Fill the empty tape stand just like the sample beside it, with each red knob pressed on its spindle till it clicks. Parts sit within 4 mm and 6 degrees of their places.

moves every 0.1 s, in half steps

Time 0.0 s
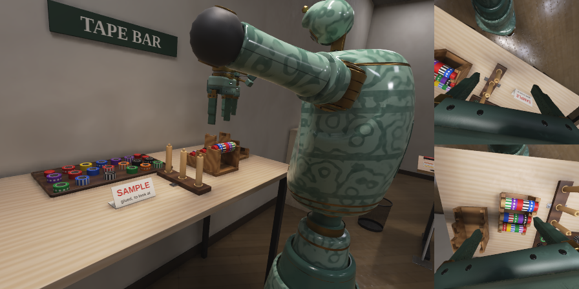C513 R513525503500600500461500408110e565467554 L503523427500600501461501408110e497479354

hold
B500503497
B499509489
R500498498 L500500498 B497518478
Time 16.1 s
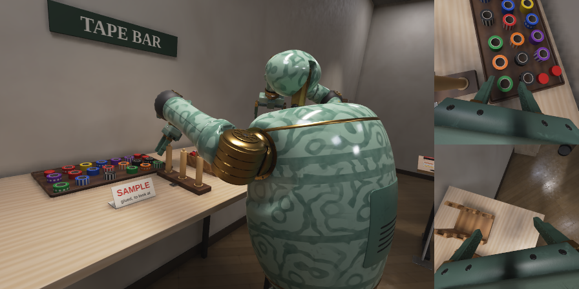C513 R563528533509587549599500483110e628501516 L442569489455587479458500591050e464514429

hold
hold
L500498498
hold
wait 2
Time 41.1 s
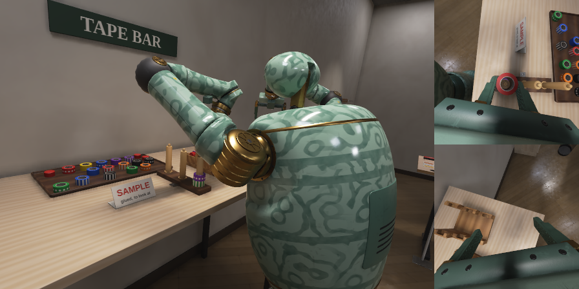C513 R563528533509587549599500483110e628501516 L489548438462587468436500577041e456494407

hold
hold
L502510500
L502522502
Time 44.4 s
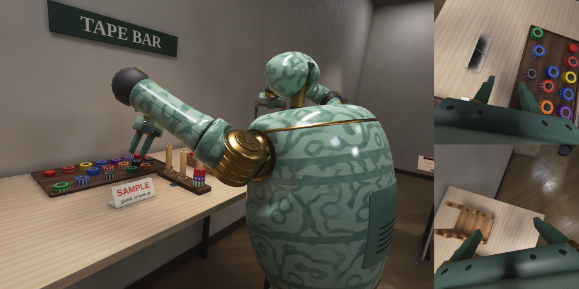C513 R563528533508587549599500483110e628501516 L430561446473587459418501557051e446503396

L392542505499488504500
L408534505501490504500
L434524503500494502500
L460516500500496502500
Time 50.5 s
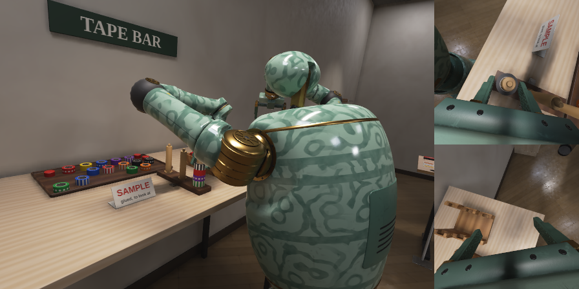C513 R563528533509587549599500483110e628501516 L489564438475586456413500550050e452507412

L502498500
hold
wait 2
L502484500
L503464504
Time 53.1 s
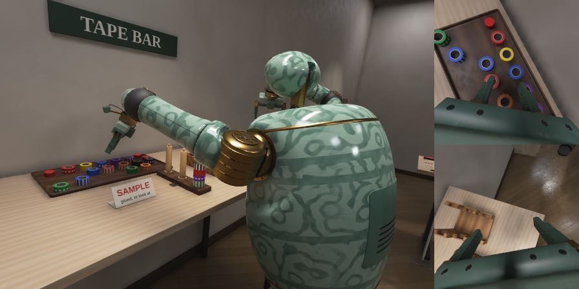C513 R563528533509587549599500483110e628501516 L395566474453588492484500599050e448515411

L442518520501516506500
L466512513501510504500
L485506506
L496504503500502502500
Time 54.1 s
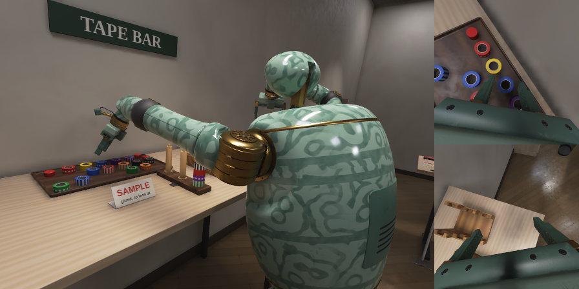C513 R563528533509587549599500483110e628501516 L387569477450587496492500600050e450521417

L502512500
L502528502
L503546504
L503556504
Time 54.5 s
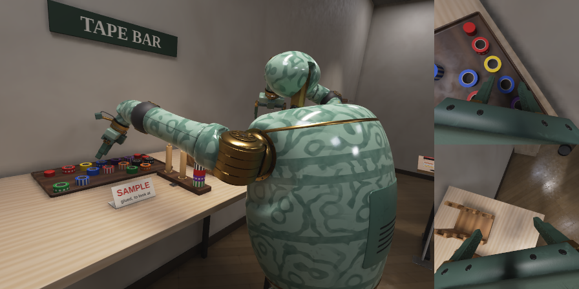C513 R563528533509587549599500483110e628501516 L387575478450587496492500600050e450524417

L502548502
L500530500
L500514498
L502504498500500500487
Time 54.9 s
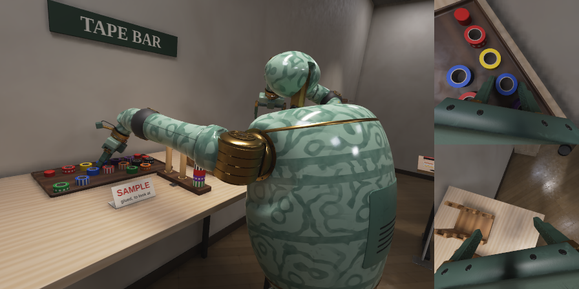C513 R563528533509587549599500483110e628501516 L387582478450587496492500600050e450528417

hold
L500496500
L500496500
L502498500500500500496
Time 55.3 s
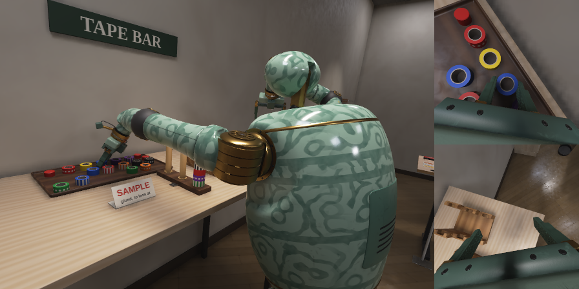C513 R563528533509587549599500483110e628501516 L387582478450587496492500600040e450528418

hold
hold
L500480498
L504462497
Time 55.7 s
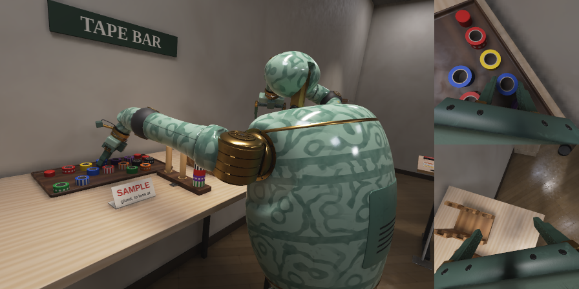C513 R563528533509587549599500483110e628501516 L387580478450587496492500600040e450527417

L527442490500498500500
L555434478500494500500
L584440468502488498500
L605454461501486496500
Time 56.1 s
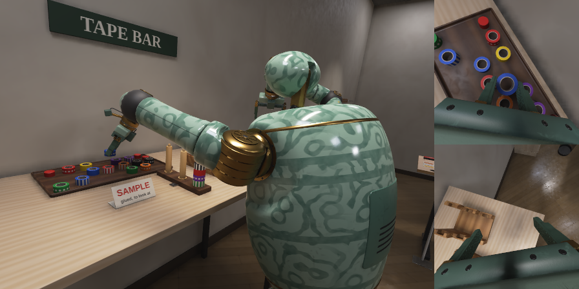C513 R563528533509587549599500483110e628501516 L400568473450587494486499599040e447515408

L613462458499484496500
L615462455500484498500
L615462455500484498500
L615462455500486498500
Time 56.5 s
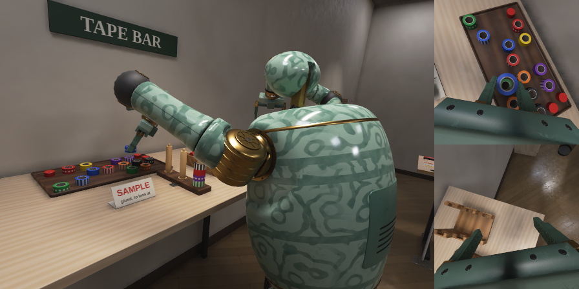C513 R563528533509587549599500483110e628501516 L421561465451587490477499597040e446504399

L613462458497484496500
L615462457498484498500
L615462457500484498500
L615462457500484498500
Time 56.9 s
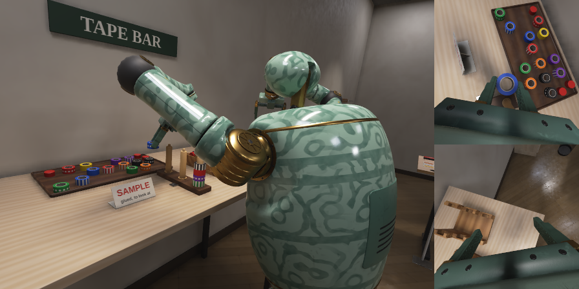C513 R563528533509587549599500483110e628501516 L448552454453587484465499594040e450495395

L615462457498484498500
L615462457498486498500
L617468457500486500500
L615478457500486500500
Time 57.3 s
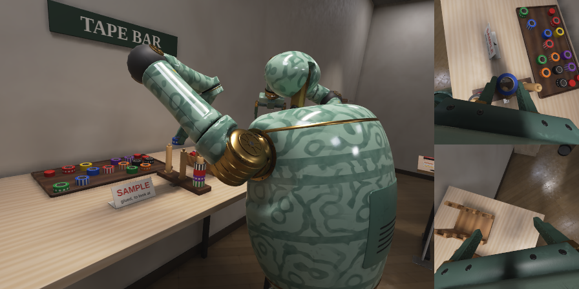C513 R563528533509587549599500483110e628501516 L472545445455587479456499590040e455488397

L605496459498488498500
L590512465498490498500
L563516477
L538514486500496498500
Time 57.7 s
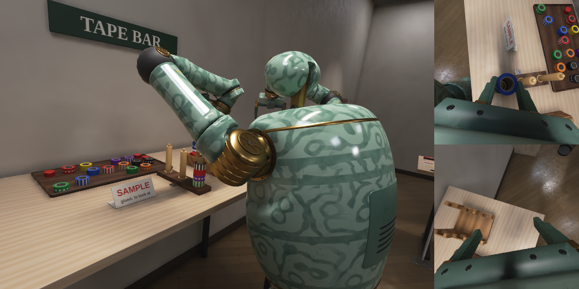C513 R563528533509587549599500483110e628501516 L488547439456586476451500587040e459488403

L519508491
hold
hold
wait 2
L502514500
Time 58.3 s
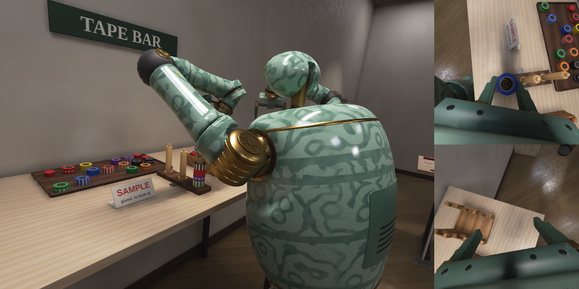C513 R563528533509587549599500483110e628501516 L489548438457587475451500587040e458489405

L504528499
L502536500
L502536500
L502532498
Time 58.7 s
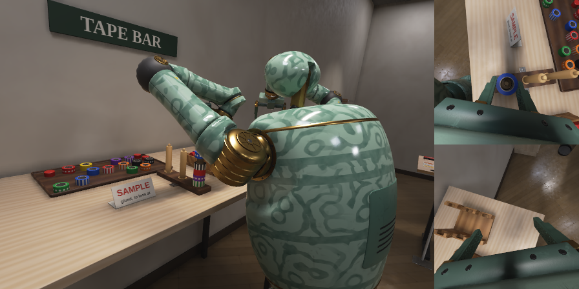C513 R563528533509587549599500483110e628501516 L489555438457587475451500587040e457494408

L502526498
L500516500
L500506500500500500510
hold
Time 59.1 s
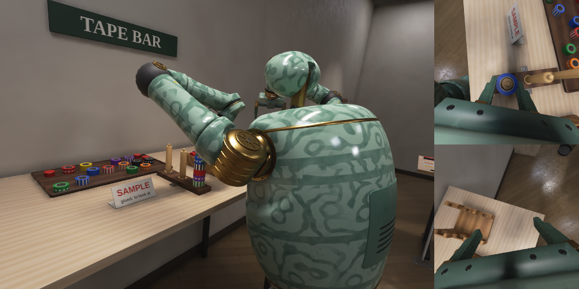C513 R563528533509587549599500483110e628501516 L489559438457587475451500587045e456497409

hold
hold
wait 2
L502482500
L502462502500500500491
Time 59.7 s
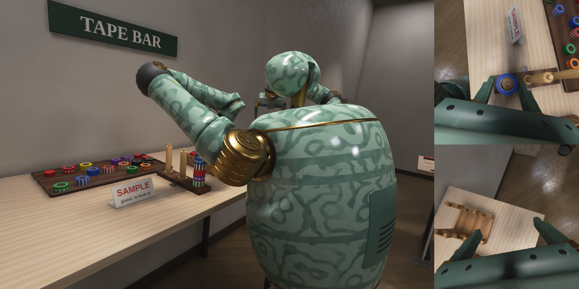C513 R563528533509587549599500483110e628501516 L489558438457587475451500587050e456496409

L495432505500502500500
L477418505500504500500
L436446503500508500500
L397490501500512500500
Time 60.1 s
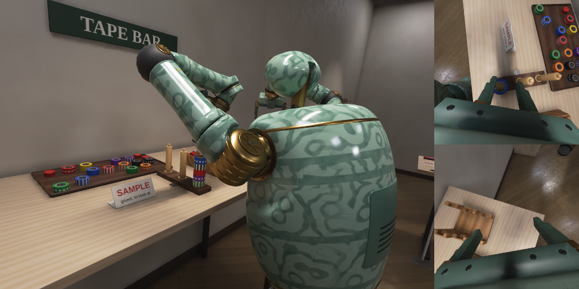C513 R563528533508587549599500483110e628501516 L484544439456587477453500588041e458487400

L377516501500514500500
L375524502500514500500
L377526501500514500500
L377526501500514502500
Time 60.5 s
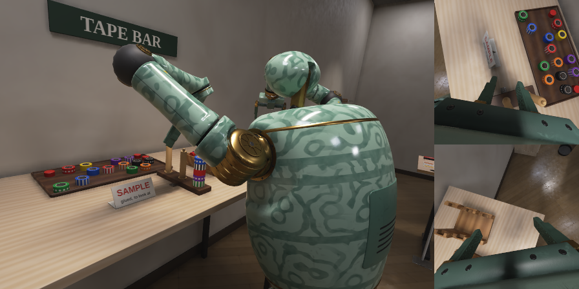C513 R563528533508587549599500483110e628501516 L457548440456588481462501593041e450491386

L375526502502514502500
L377526500500514502500
L377528500500514502500
L377528501500514502500
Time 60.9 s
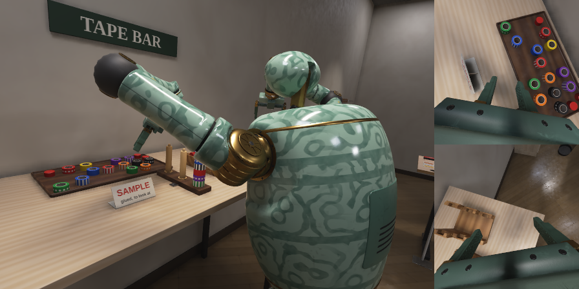C513 R563528533508587549599500483110e628501516 L431554441454588486472500596041e444498378

L377526501500514502500
L377526501500514502500
L377526501500514502500
L375528500500516502500
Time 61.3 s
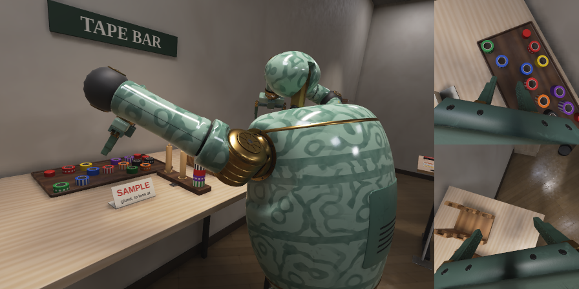C513 R563528533508587549599500483110e628501516 L405559442453588491481500598041e440505375

L377528500500516502500
L377526501501514504500
L377526501501514504500
L379524501501514504500
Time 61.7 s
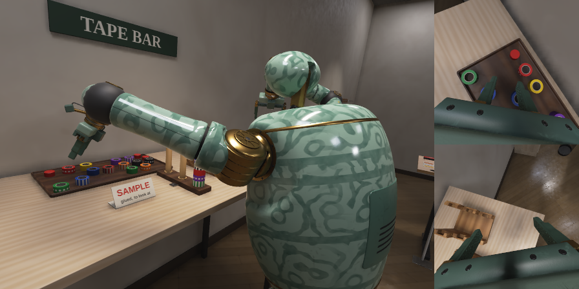C513 R563528533508587549599500483110e628501516 L379564443452588496492500600041e438513380

L391524501501512504500
L408520503499512504500
L434514501
L460508502500504502500
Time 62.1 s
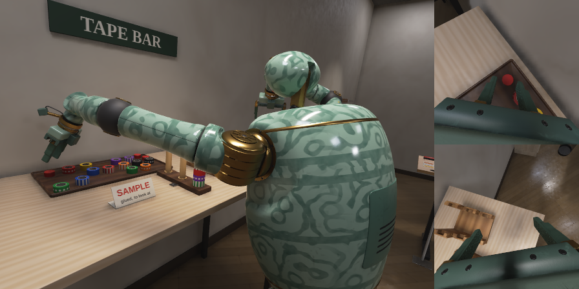C513 R563528533509587549599500483110e628501516 L359568443451587499499500600041e439522394

L480504501
L494502501500502502500
L500500500
hold
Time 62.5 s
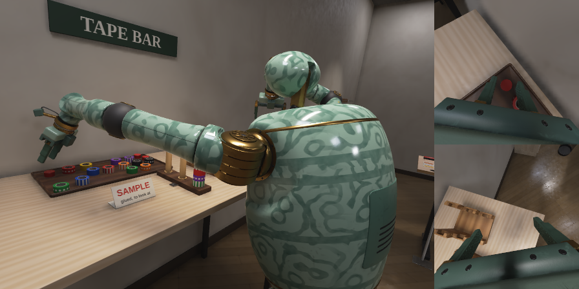C513 R563528533509587549599500483110e628501516 L356569443450587500501500600041e440524397

hold
L500512502
L501528506
L501548508
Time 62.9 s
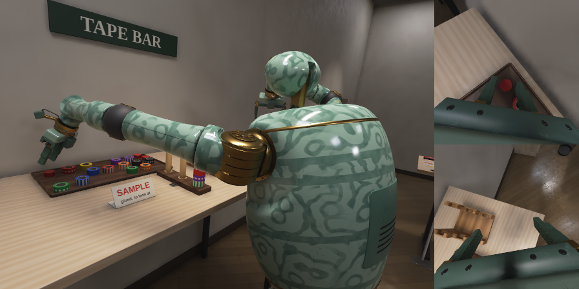C513 R563528533509587549599500483110e628501516 L356572444450587500501500600041e440525398

L499556506
L501548504
L502530502
L502514500
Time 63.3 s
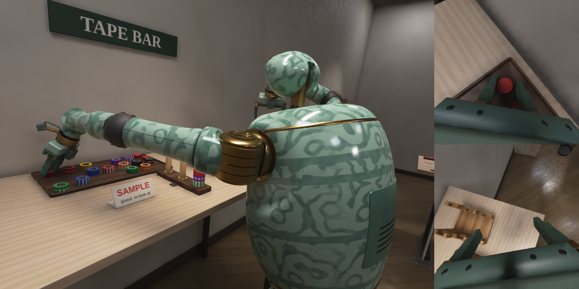C513 R563528533509587549599500483110e628501516 L356582445450587500500500600041e440531399

L500504498500500502479
hold
L500496498500500500500
hold
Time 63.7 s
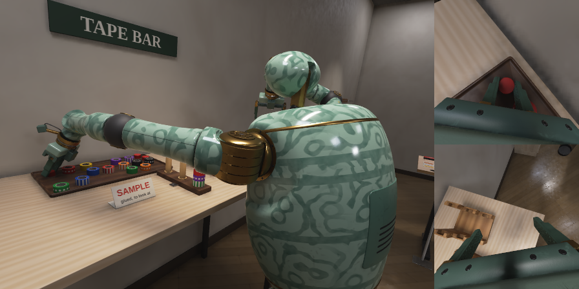C513 R563528533509587549599500483110e628501516 L356583445450586500500500600031e439531399

L502496500
hold
hold
hold
hold
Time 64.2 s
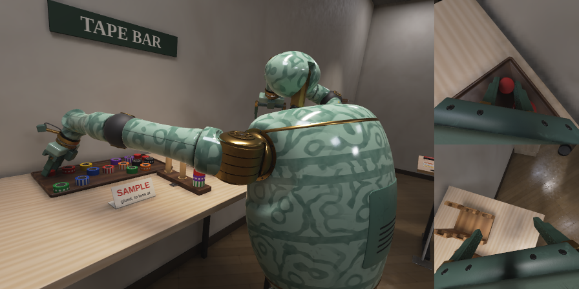C513 R563528533509587549599500483110e628501516 L356582445450586500500500600031e439531399

L500482500
L506462499
L532444499502496500500
L563438499502492500500
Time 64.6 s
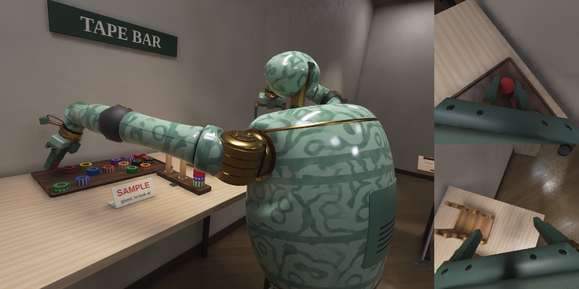C513 R563528533509587549599500483110e628501516 L360574445450586500499499600031e439526395

L594448497500490498500
L615462498499488496500
L623470499499486496500
Re502500500 L625472496499486496500e509452464
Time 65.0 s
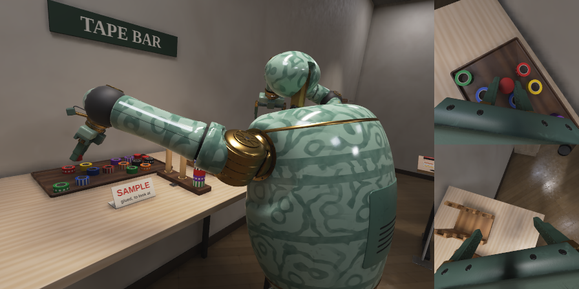C513 R563528533509587549599500483110e628501516 L384566445450587495490500600031e438514381

L625472496500486498500
L625470496500484498500
L625470498500484498500
L625470500499486496500
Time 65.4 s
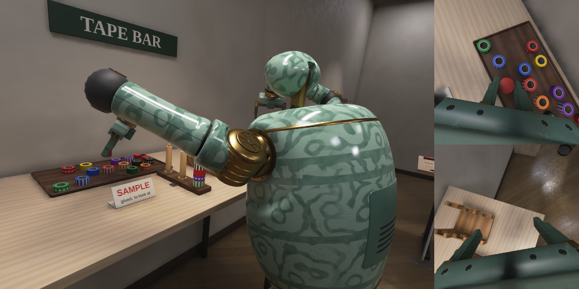C513 R563528533509587549599500483110e628501516 L410560444451587490480499598031e441505377

L625470498500486498500
L625470498500486498500
L625470498500486498500
L625470498500484498500
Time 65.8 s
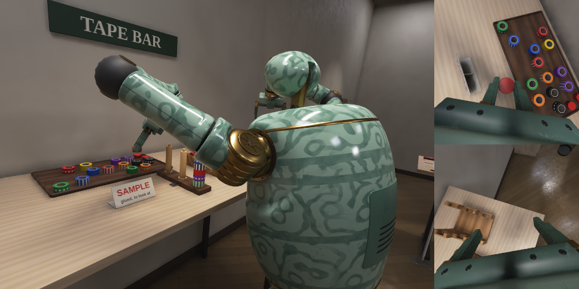C513 R563528533509587549599500483110e628501516 L437553443453587486470499595031e444498380

L625470498500484498500
L625470498500486498500
L625470498500486498500
L625472498500486500500
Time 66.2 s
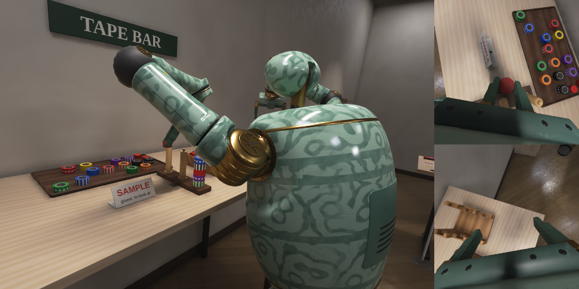C513 R563528533509587549599500483110e628501516 L463547442454587481460499592031e450491389

L627478498498486500500
L625486498498486498500
L613500500500488498500e540494567
L597514500500492498500
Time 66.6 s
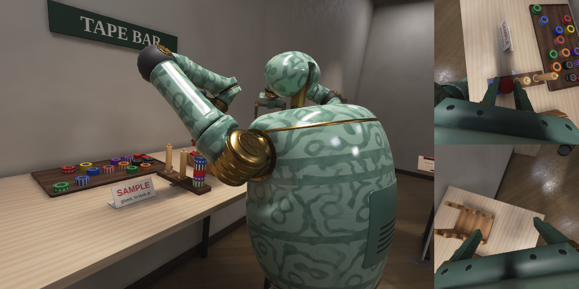C513 R563528533509587549599500483110e628501516 L487546441455586476452499588031e459487402

L570518498500494498500
L544514498
L520508499
hold
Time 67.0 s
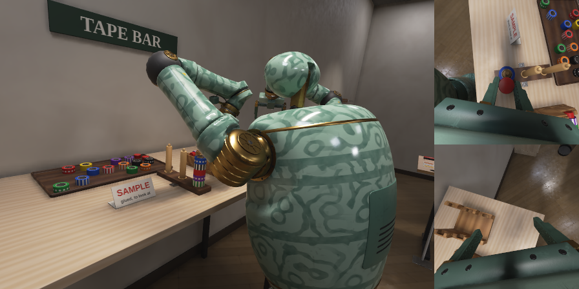C513 R563528533509587549599500483110e628501516 L495548441456587475451500587031e462489410

L502500500
hold
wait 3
L491502491
L478504485
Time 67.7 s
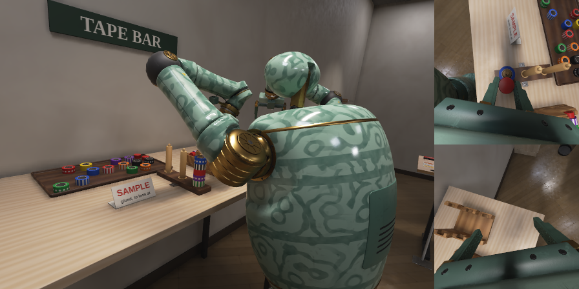C513 R563528533509587549599500483110e628501516 L494549441457587475451500587031e462490409

L471508482
L471512482
L482516488
L493518495
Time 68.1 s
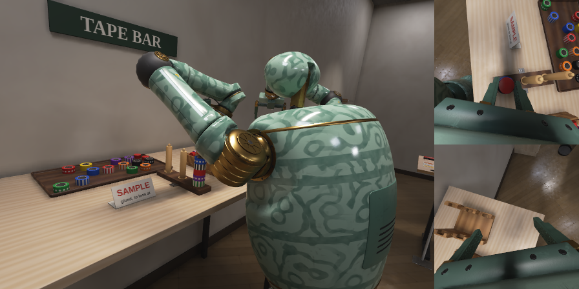C513 R563528533509587549599500483110e628501516 L489551438457587476451500587031e457491405

L500518498
L502514498
L500510498
L500510498
